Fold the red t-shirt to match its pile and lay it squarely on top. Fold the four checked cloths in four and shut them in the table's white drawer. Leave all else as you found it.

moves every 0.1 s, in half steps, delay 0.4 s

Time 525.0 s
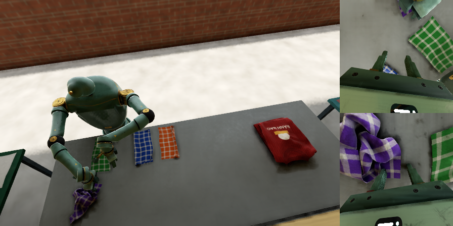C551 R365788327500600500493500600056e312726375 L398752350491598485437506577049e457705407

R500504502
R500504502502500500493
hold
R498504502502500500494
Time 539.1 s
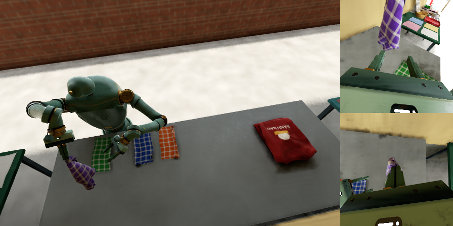C551 R368685331509582443411481458002e308670397 L396729352423537448444500583061e474749428

hold
hold
hold
hold
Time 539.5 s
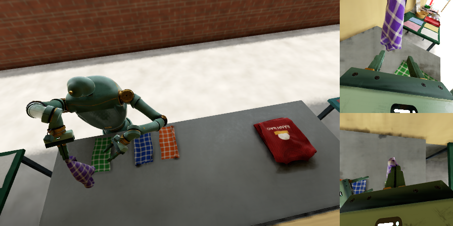C551 R368685331509582443411481458002e308670397 L396729352423537448444500583061e474749428

hold
hold
hold
hold
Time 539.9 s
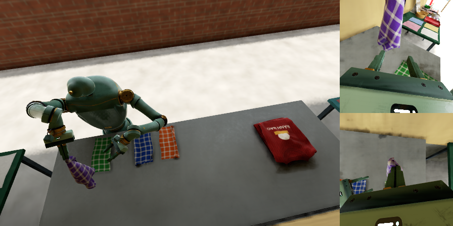C551 R368685331509582443411481458002e308670397 L396729352423537448444500583061e474749428

hold
hold
hold
R500500502500494504500
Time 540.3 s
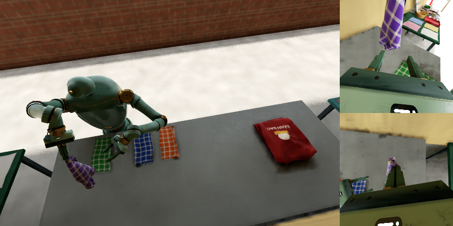C551 R368685331509582443411481458002e308670397 L396729352423537448444500583061e474749428

R500500502499488510500
R500498500498480514500
R500498500496476518500
R500498502496474518500
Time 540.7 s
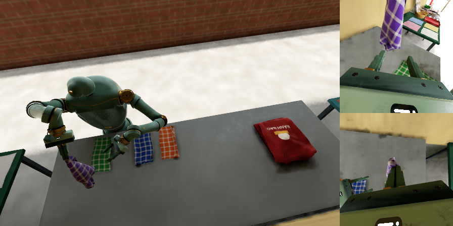C551 R369685331509582443412480457002e308670397 L396729352423537448444500583061e474749428

R500498502498472518500
R500498502498472520500
R500500500498474520500
R500498502496474520500
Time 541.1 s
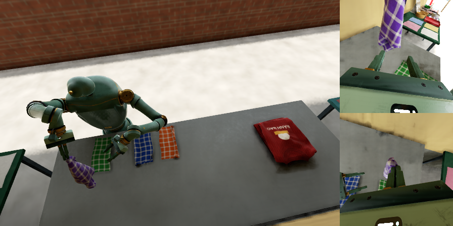C551 R369685330509582443423469444002e309670397 L396729352423537448444500583061e474749428

R498498502498472518500
R498498502498472518500
R500498500498472518500
R500498502496474520500
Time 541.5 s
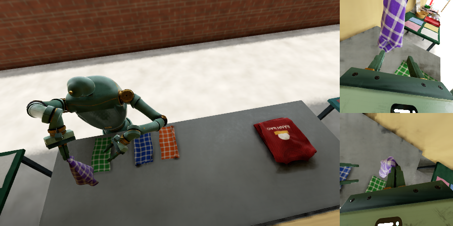C551 R369685330509582443443457430002e309670398 L396729352423537448444500583061e474749428

R500498502496474520500
R498498502498472520500
R500498500498472518500
R500498500498474518500
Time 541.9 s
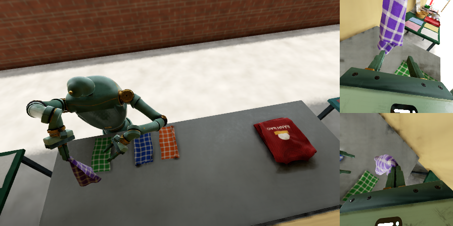C551 R369685330509582443462451422002e309669398 L396729352423537448444500583061e474749428

R500500502496474518500
R500500502496478516500
R498498502499484512500
hold
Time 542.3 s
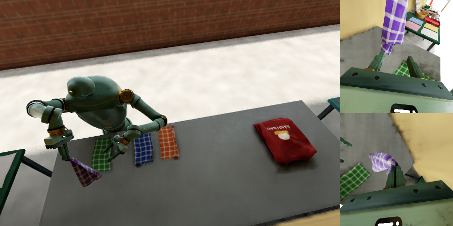C551 R369685330509582444485445418002e309669398 L396729352423537448444500583061e474749428

R500498502500498502500
hold
hold
hold
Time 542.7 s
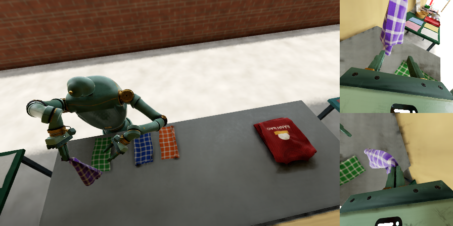C551 R369685330509582443499443418002e309669398 L396729352423537448444500583061e474749428

hold
hold
hold
hold
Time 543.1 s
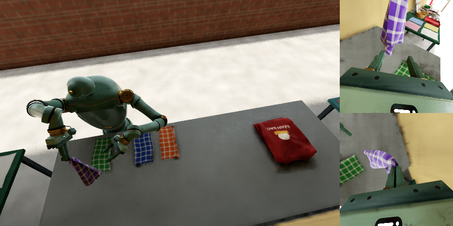C551 R369685330509582443499443418002e309669398 L396729352423537448444500583061e474749428

hold
hold
hold
hold
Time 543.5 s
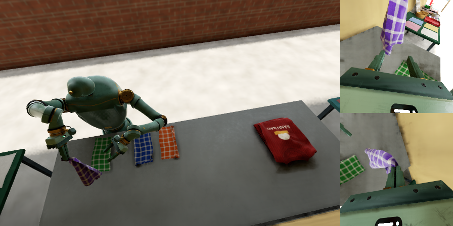C551 R369685330509582443499443418002e309669398 L396729352423537448444500583061e474749428

hold
hold
hold
hold
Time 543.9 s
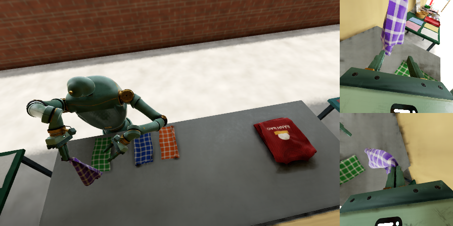C551 R369685330509582443499443418002e309669398 L396729352423537448444500583061e474749428

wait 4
R500498502500494500500 L500500500500502502500
R500498502500488500500 L500500500498504504496
R500500500500480500500 L498500500497508506500
R500500500500474500500 L496500500497510506500
R500500500500472500500 L496502498497512508500
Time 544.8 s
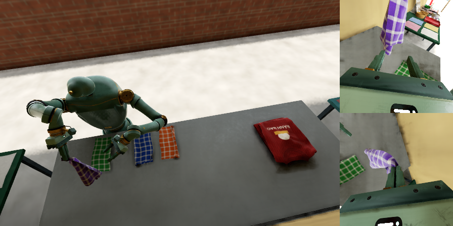C551 R369685330510582443501443418002e309669398 L396729352423537449445500583061e474750428

R500500500500472500500 L496502500497512508495
R502500500502472500500 L498502500497512508500
R502498500502472500500 L498500500497512508500
R500498502500472500500 L498502498497512508500
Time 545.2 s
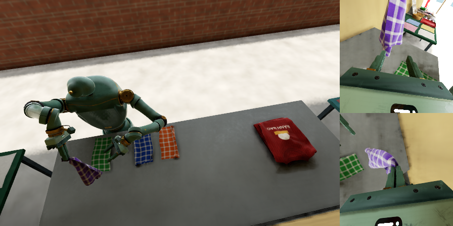C551 R369685330518582445512443419003e304670396 L396729351419533452449499586057e473752428

R498498502500472500500 L496502500497512508495
R500500502500472500500 L496500500497512508500
R500500502500472500500 L498500500497512508497
R500500502500472500500 L498502498497510508500
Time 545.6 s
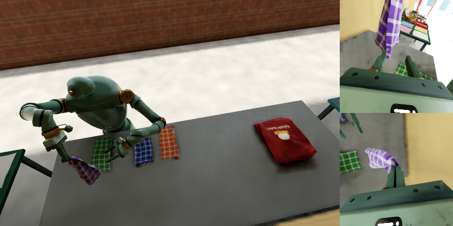C551 R369685330528582450528443423003e300671394 L395730351413527459457498590052e470755427

R500498502502472500500 L498502498497510508500
R500498502502472500500 L496502500497512508500
R500500502500472500500 L498500500497512508495
R498500502500472500500 L498500500497512508500
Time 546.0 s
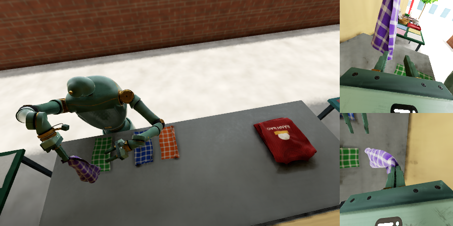C551 R369685330539582457545443431003e296673392 L395730350408521467466498594044e468758426

R498500502500472500500 L498502500497512508500
R500498504500472500500 L498502500495512507500
R500498504500474500500 L498500500497512508496
R500498504502478500500 L498500500497510506500
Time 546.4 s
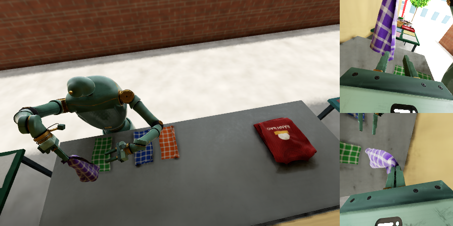C551 R369685330547582466558443442003e296676390 L394731350404515475474499597039e465760424

R498500502500484500500
R500500502500492500500 L500500500500502502500
hold
R500498502
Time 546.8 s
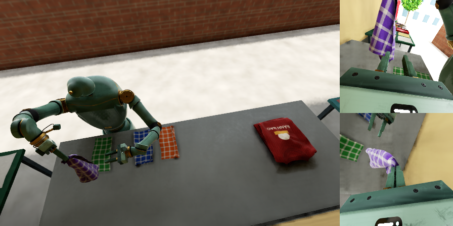C551 R369685330552582476568443453003e298677389 L394731350402509483483500598035e462761421

hold
hold
L500498502
hold
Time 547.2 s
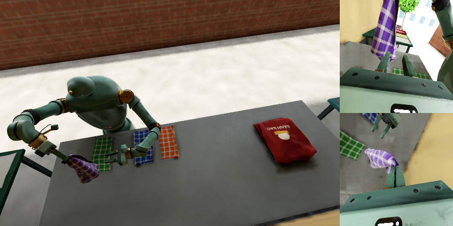C551 R369685330553582478569443456003e298678388 L394732349402508484483500599035e461762421

hold
hold
hold
hold
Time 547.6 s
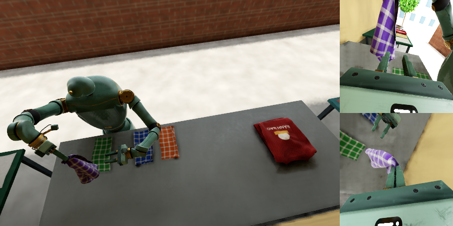C551 R369685330553582478569443455003e298678388 L394732349402508483483500599035e461762421

hold
hold
hold
L494500501
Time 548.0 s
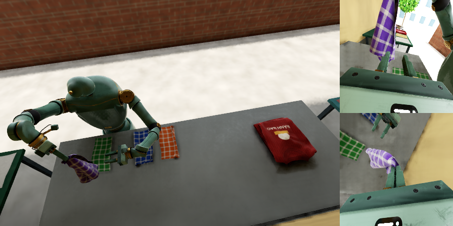C551 R369685330553582478569443455003e298678388 L394731349402509483483500599035e461762421

L486502498498502500497
L476506495
L468506494
L466506494
L466506494
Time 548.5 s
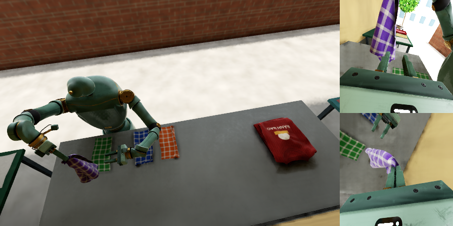C551 R369685330553582478569443455003e298678388 L392732349402508484484500599035e461762421

L466506494500500498496
L466502496
L466502496
L466502496
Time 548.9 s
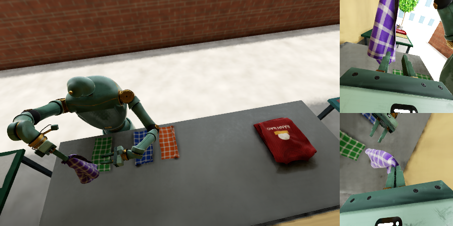C551 R369685330553582478569443455003e298677388 L385734347402509484484500599028e457763418

L466502496
L468502496
L474500497
L480498498
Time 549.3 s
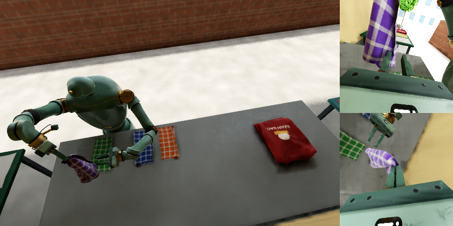C551 R369685330553582478569443455003e298677388 L379734346402509485485500599028e454764416

hold
L496500502
hold
hold
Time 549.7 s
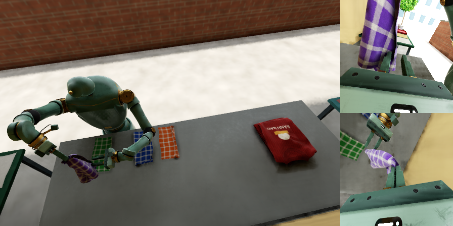C551 R369685330553582478569443455003e298677388 L374735346402509485485500599028e451764414

hold
hold
hold
hold
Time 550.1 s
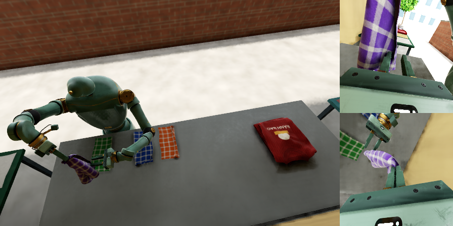C551 R369685330553582478569443455003e298678388 L373735346402509484484500599028e450765414

hold
hold
hold
hold
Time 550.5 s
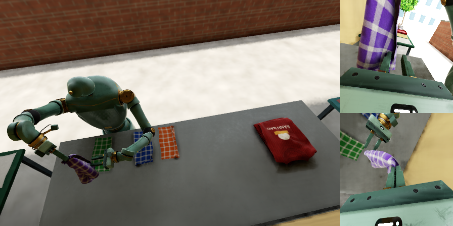C551 R369685330553582478569443455003e298678388 L373735346402509484484500599028e450765414

hold
L496500502
L492502503500500500494
L487504505
L487502505500500500494
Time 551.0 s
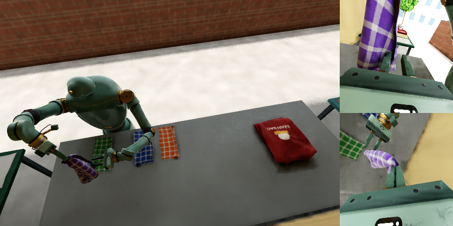C551 R369685330553582478569443455003e298678388 L373735346402509484484500599028e450765414

L490500503
L492500501500500500493
L496500500
L500500498
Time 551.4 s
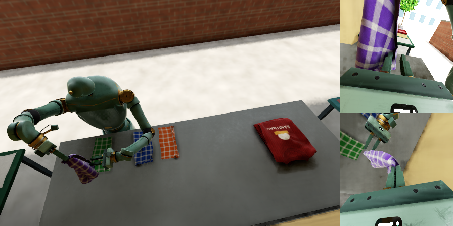C551 R369685330553582478569443455003e298678388 L371735346402509484484500599016e449765414

hold
hold
L500498502500500500493
hold
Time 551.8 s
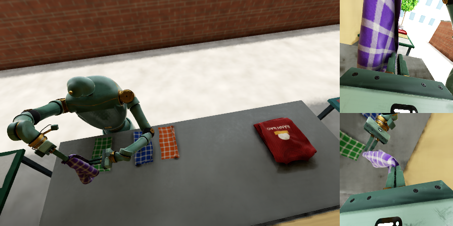C551 R369685330553582478569443455003e298678388 L370736346402509485484500599007e449765413

hold
hold
hold
hold
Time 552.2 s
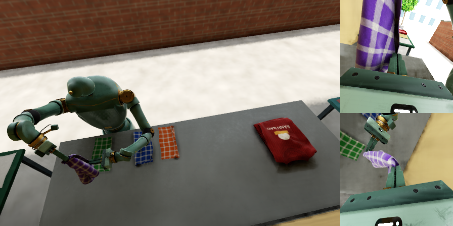C551 R369685330553582478569443455003e298678388 L370736346402509485484500599002e449765413

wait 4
R493498505500502502500 L507494505498498496500
R486498513500508502500 L517488508497498492500
R480498520500514502500 L528478515498496484500
R473498525502518504500 L534474520498496480500
R471500529502520504500 L535472524497494477500
R472500531502522504500 L535472526497494477500
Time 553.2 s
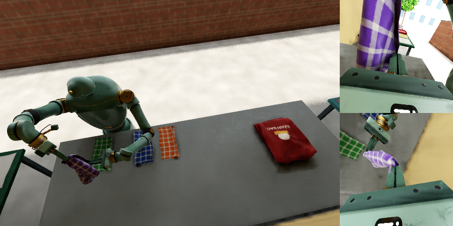C551 R368685331552582477569444454003e296677389 L371735346402511484484501599002e451764414

R472500533502522504500 L533470528497494477500
R472500533502520504500 L531472530499494478500
R472500535502520504500 L527472531498496480500
R474500537501520506500 L523472531497496477500
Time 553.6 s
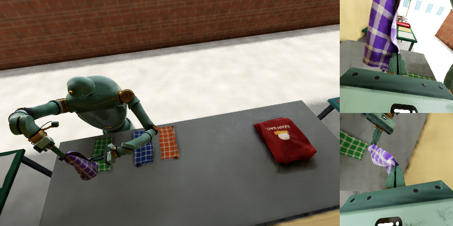C551 R363685336547583471563445445003e287674391 L378730350405525480480505598002e460756415

R473500539501522506500 L519472530497494477500
R475500541502522504500 L516472532497494477500
R478502538504520504500 L513474530497496477500
R480502534504516502500 L509478527497496477500
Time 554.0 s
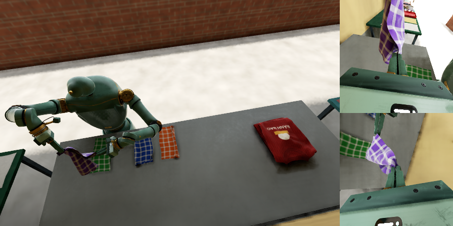C551 R357685342539585465556448436002e280672394 L384724356411538475478510597002e467746417

R482506532504514502500 L507480525497496477500
R482508532502514502500 L507480527497496477500
R484510534502516502500 L507480529495496477500
R484512534502516502500 L505480531495498477500
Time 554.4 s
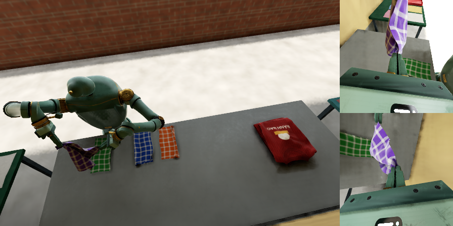C551 R352686350531587461547451427002e275669398 L388719362420552471476517596002e471736419

R484516536504514504500e488504501 L505480531495498477500
R484516536504514502500e489510495 L505480531497496477500
R483518538502514502500e488508499 L504480533496496479500
R483520540502514502500 L504480535494496479500
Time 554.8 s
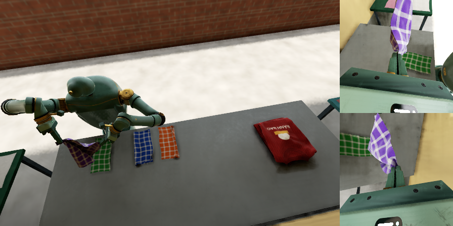C551 R349688357525588459540452422002e272667401 L389715367430563467476524594002e472727419

R485522541502514502500e488504501 L504480537495498477500
R485524541504516502500e493508493 L504478539497498477500
R485526541504516502500e493506495 L502480538497496477500
R485526543504514502500e492502501 L502480538495496477500
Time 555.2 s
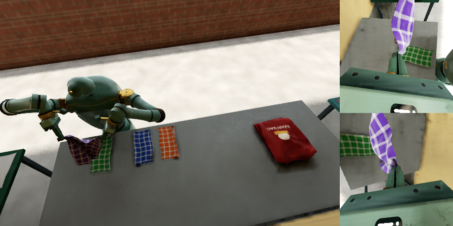C551 R345692364519589458532454417002e269669401 L390712374441572463478530593002e472717420

R485526545502514502500 L499478540495496477500
R485526545502514502500 L499478540496498479500
R488522537502512502500 L498484534498498482500
R491516527502508502500 L499488524498498486500
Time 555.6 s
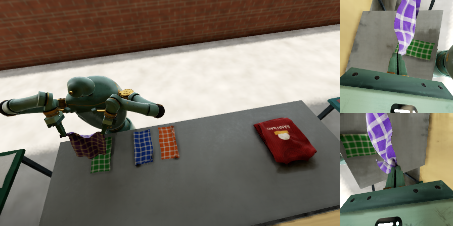C551 R342698374512590458523456413002e267670401 L391707383457580458482538591002e471706422

L499492512
R497502506502502500500
L500500502
hold
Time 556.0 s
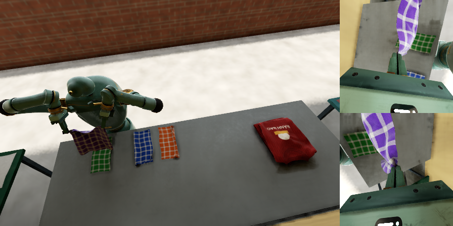C551 R340703381508590458516457411002e266670401 L391704389467584456485542590002e469696424

hold
hold
hold
hold
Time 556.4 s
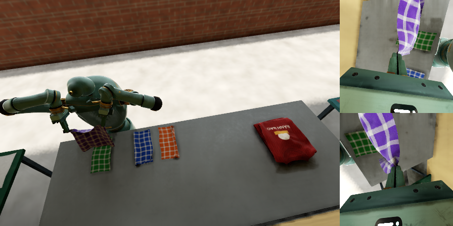C551 R339703382507591458515458411002e266670401 L391704390469584455486542589002e469696424

hold
hold
hold
hold
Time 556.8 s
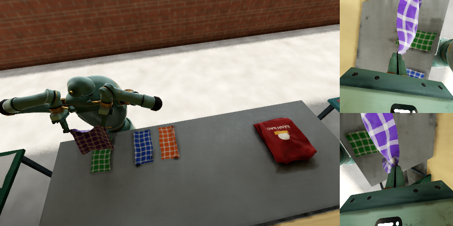C551 R339703382507591458515458411002e266670401 L391704390469584455486542589002e469696424

hold
hold
hold
hold
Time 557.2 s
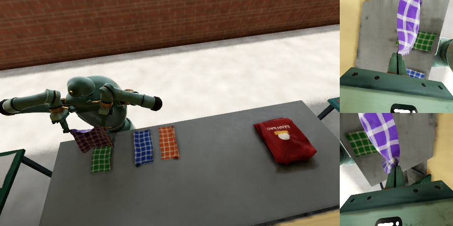C551 R339703382507591458515458411002e266670401 L391704390469584455486542589002e469696424

hold
hold
hold
hold
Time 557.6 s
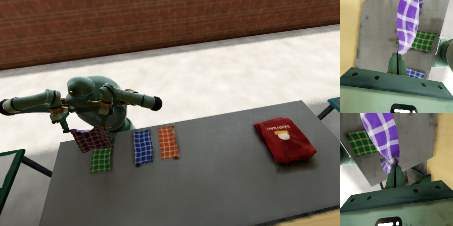C551 R339703382507591458516458411002e266670401 L391704390469584455486542589002e469696424

hold
hold
hold
hold
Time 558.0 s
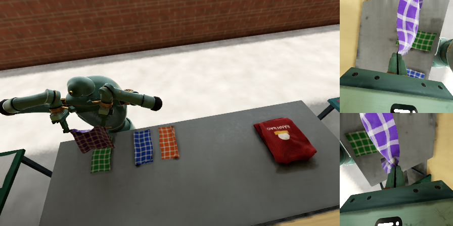C551 R339703382507591458515458411002e266670401 L391704390469584455486542589002e469696424

hold
hold
hold
hold
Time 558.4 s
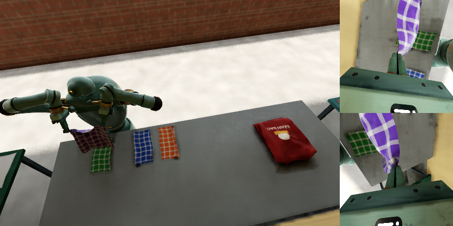C551 R339703382507591458515458411002e266670401 L391704390469584455486542589002e469696424

hold
hold
hold
B500501500
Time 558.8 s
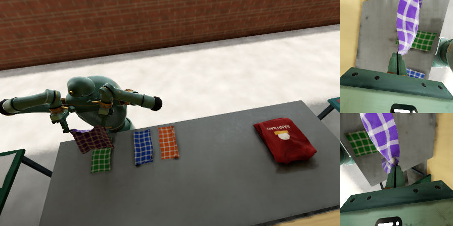C551 R339703382507591458515458411002e266670401 L391704390469584455486542589002e469696424

B500504500
B499508500
B498512500
L502498502 B498517500
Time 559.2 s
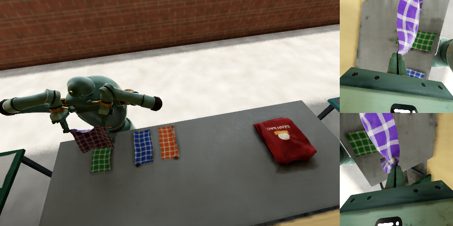C551 R339703382507591458515458411002e266670401 L391703390469584455486542589002e469696424

R502498502 B498521500
B497525500
B496529501
B496534501
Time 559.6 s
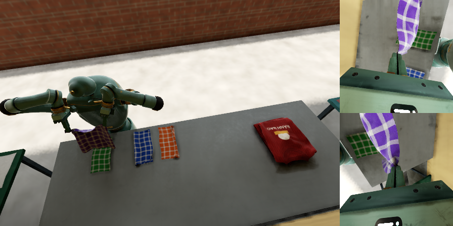C551 R343703383507591458515458411002e270670403 L394703391469584455486542589002e474696425

B496537500
B495540500
B495544500
B495548500
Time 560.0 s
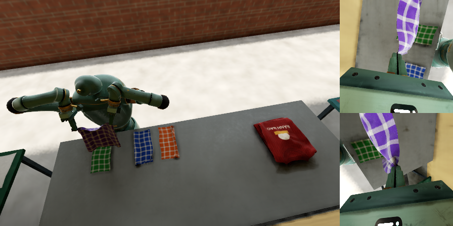C551 R354703386507591458516458411002e282670406 L405703394469584455486542589002e485695429

B494551501
B493553501
B493555500
B493557500
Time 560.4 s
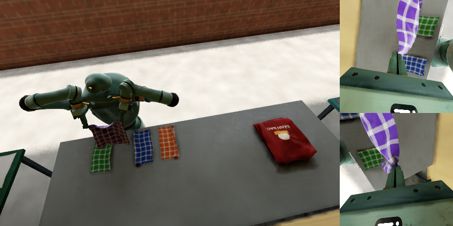C551 R370703390507591458516458411002e300670410 L422703399469584455486543589002e503695433

B493559501
B493561501
B493563501
B493564500
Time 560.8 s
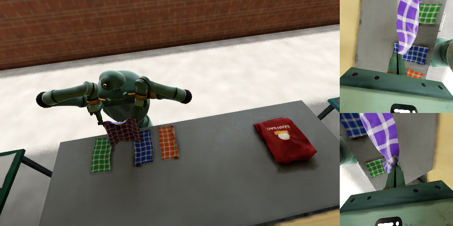C551 R392703396507591458516458411002e322670417 L444703405469584455486543589002e525695440

B492564500
B492565501
B492565501
B493565501
